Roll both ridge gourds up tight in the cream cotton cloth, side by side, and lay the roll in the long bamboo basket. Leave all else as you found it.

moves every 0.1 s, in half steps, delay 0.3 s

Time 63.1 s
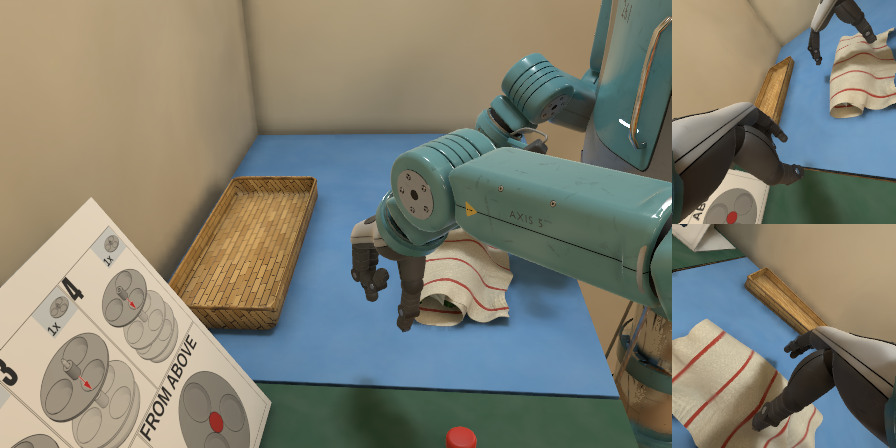C529 R534614450500600500403500524096t515489623i521605624m504605625e605587496 L507603388499600502553502415027t515483625i515424625m506457574e564544311

R503550499
R500538500
R500524500
R500512500
hold
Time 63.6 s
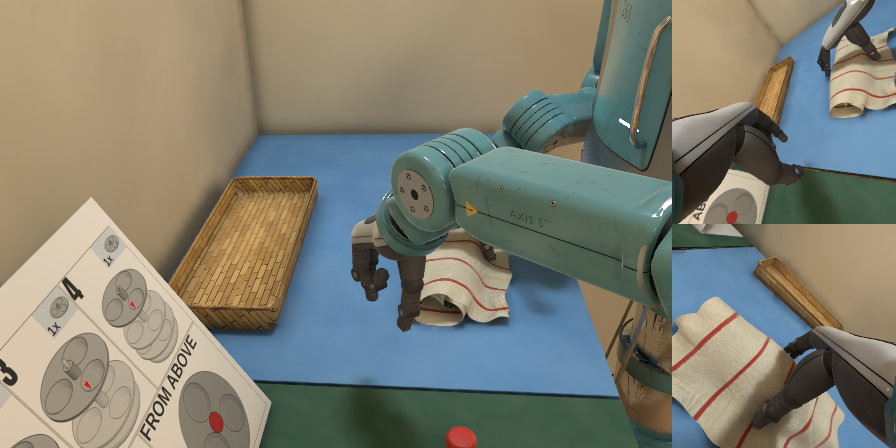C529 R535627450500600500403500523096t515490624i521604625m504604625e607587499 L507603388499600502553502415027t515483625i515424625m506457574e564544311

hold
Rt500503500i500498500m500497500
Rt500505500i500496500m500495500
Rt500506500i500494500m500494500
Rt500507500i500495500m500494500
Rt500507500i500494500m500495500
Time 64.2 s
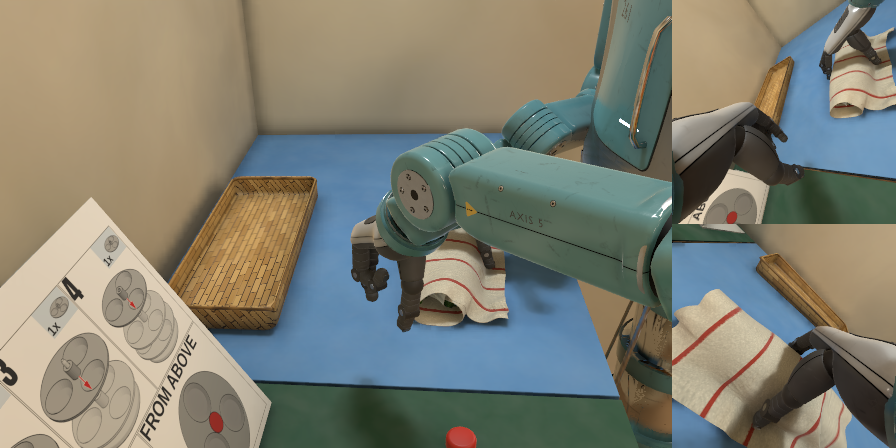C529 R535629450500600500403500523096t515491624i521603625m504603625e607587499 L507603388499600502553502415027t515483625i515424625m506457574e564544311

Rt500508500i500494500m500495500
Rt500508500i500494500m500495500
Rt500508500i500493500m500495500
Rt500508500i500493500m500495500
Rt500507501i500493501m500495501
